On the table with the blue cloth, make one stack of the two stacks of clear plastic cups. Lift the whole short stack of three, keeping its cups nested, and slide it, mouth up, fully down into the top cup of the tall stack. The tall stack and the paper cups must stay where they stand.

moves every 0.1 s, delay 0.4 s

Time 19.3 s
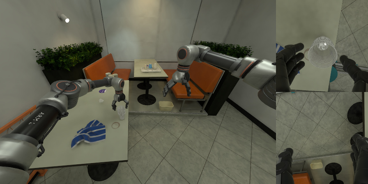C532 R560580367500600500401500513126t500425645i523574647m500574647r477574647e607534300 L462637398498600500600502506079t500549645i523453647m500452647r477453647e421558330

hold
hold
hold
Lt500496500i500504500m500505500r500504500
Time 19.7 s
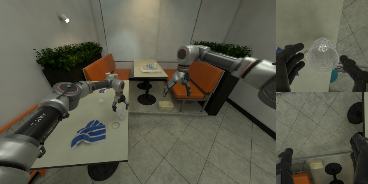C532 R560580367500600500401500513126t500425645i523574647m500574647r477574647e607534300 L462640398498600500600502506079t500549645i523453647m500452647r477453647e421560330

Lt500495500i500505500r500505500
Lm500505500
Li500505500m500505500r500505500
Lt500498500i500505500m500505500r500505500
Lt500496500i500505500m500505500r500505500
Lt500496500i500505500m500505500r500505500
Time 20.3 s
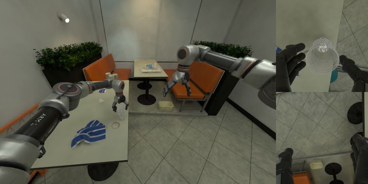C532 R560580367500600500401500513126t500425645i523574647m500574647r477574647e607534300 L462640398498600500600502506071t500546645i523457647m500456647r477457647e421560330

Lt500495500i500505500m500505500r500505500
Lt500501500i500505500m500501500r500505500
Li500505500m500499500r500505500
Li500505500r500505500
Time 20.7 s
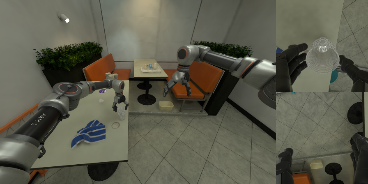C532 R560580367500600500401500513126t500425645i523574647m500574647r477574647e607534300 L462640398498600500600502506065t500544645i523462647m500461647r477462647e421560330

Li500505500r500505500
Li500505500r500505500
Li500501500r500506500
Lt500496500m500502500r500501500
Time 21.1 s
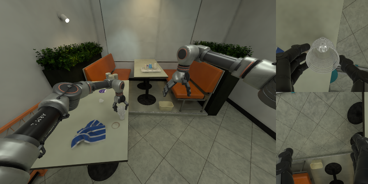C532 R560580367500600500401500513126t500425645i523574647m500574647r477574647e607534300 L462640398498600500600502506066t500544645i523467647m500460647r477468647e421560330

hold
Li500501500
hold
hold
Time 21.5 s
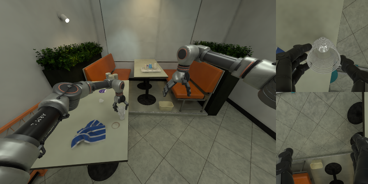C532 R560580367500600500401500513126t500425645i523574647m500574647r477574647e607534300 L462640398498600500600502506067t500545645i523469647m500460647r477471647e421560330

hold
L500499500
L499498500
L499497500
L500496500
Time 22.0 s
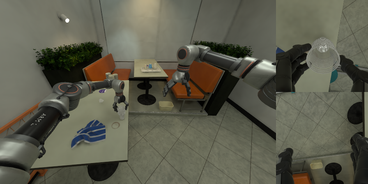C532 R560580367500600500401500513126t500425645i523574647m500574647r477574647e607534300 L462640398498600500600502506065t500544645i523469647m500461647r477469647e421560330

L500497500
L499498500
hold
L500499500
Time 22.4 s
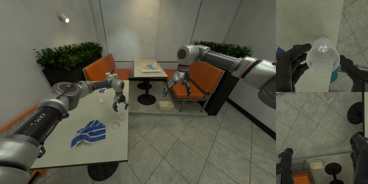C532 R560580367500600500401500513126t500425645i523574647m500574647r477574647e607534300 L462639398498600500600502506064t500544645i523469647m500461647r477469647e421559330

hold
hold
L500502500t500498500
L500503500t500499500i500501500r500501500
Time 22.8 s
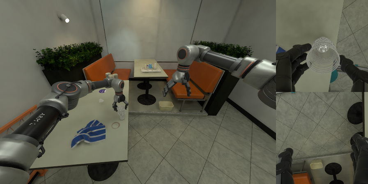C532 R560580367500600500401500513126t500425645i523574647m500574647r477574647e607534300 L462638398498600500600502506064t500544645i523469647m500461647r477469647e420559330

L500503500t500501500i500499500m500499500r500499500
Lt500502500i500498500m500498500r500498500
L500501500t500502500i500497500m500497500r500497500
Lt500503500i500497500m500497500r500497500
